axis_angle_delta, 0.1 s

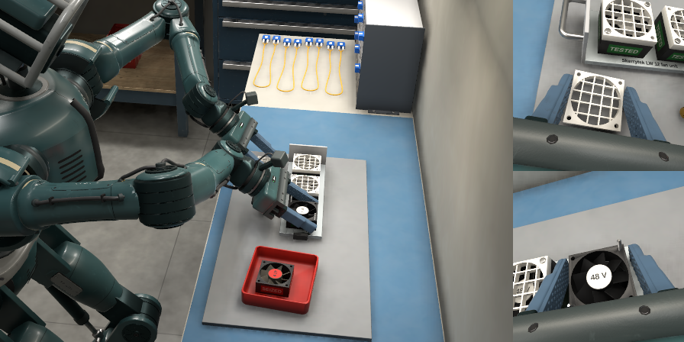R 576 18 37, 84 0 -55, 0 -100 0, 68. L 478 207 24, 76 -11 -64, -14 -99 0, 59. Base. Camera 563 -1094 917, -7 81 -58, 99 10 2

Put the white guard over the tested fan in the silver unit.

right position: -0.8 0.0 1.6; rotation: -0.05 0.46 0.89 0.6
left position: 0.0 0.0 1.7; rotation: -0.07 -0.28 0.96 0.3; gripper: 5.5
base: 0.0 0.0 0.0
